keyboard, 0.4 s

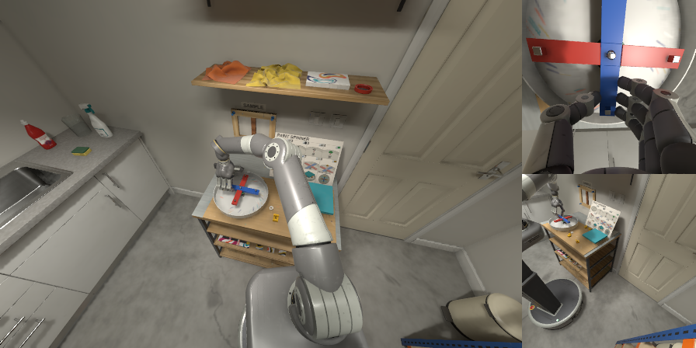R -190 815 652, 1 100 -8, -24 -7 -97, 24, tips 0 -26 176, 30 22 178, 0 22 178, -30 22 178. Base. Camera 1759, 0 74 67, 100 0 0

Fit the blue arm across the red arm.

> z90 thumb 0 -73 11 index 0 93 -4 middle 0 61 10 ring 0 96 -8
